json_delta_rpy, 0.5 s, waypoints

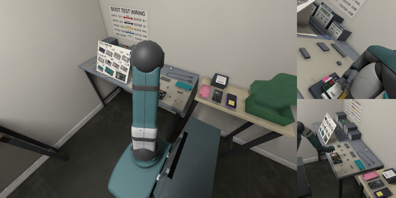R 307 -454 921, 22 -27 -94, 33 -88 33, 0, tips 21 44 81, 17 48 125, 6 43 74. Base. Head -59 50. Camera -21 106 1540, 33 -55 -77, -86 -51 0

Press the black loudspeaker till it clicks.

{"arm": {"position": {"x": -47.0, "y": -8.3, "z": -8.1}, "rotation": {"roll": -0.3, "pitch": 0.4, "yaw": -4.9}, "thumb": {"thumb_x": -0.1, "thumb_y": -0.1, "thumb_z": -0.1}, "index": {"index_x": 0.7, "index_y": -0.8, "index_z": -0.5}, "middle": {"middle_x": -0.1, "middle_y": -0.3, "middle_z": 0.8}}, "base": {"forward": 0.1, "left": 0.0, "turn_left": 0.0}, "head": {"pan": 0.1, "tilt": 0.1}}
